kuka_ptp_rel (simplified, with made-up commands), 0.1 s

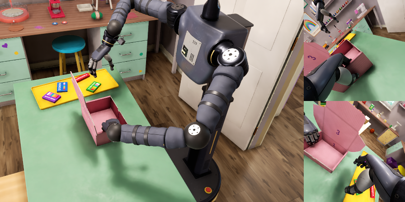R joints 82 69 -90 128 61 -63 59, 459 -225 1040, -12 9 -99, 98 15 -10, 80, tips 15 0 124, 21 94 125, 4 94 125, -13 95 122, -28 94 107. L joints 60 35 -83 77 118 -54 -79, 502 68 884, -4 -20 -98, 17 96 -20, 3, tips 16 -38 123, 22 -57 125, 6 -54 125, -12 -51 121, -27 -53 110. Torso joints 783. Base. Camera 780 917 1853, -36 -67 -64, -91 42 7

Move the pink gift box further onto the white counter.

R: PTP_REL {A1 -0.18, A2 0.17, A3 -0.04, A4 0.11, A5 -1.11, A6 -0.73, A7 1.45}
R: GRIP(79.0)
L: GRIP(0.0)
L: SET_thumb({thumb_x 2.0, thumb_y 19.0, thumb_z 8.0})
L: SET_index({index_x 1.0, index_y -12.0, index_z 6.0})
L: SET_middle({middle_x 1.0, middle_y -5.0, middle_z 3.0})
L: SET_ring({ring_x 0.0, ring_y -3.0, ring_z 2.0})
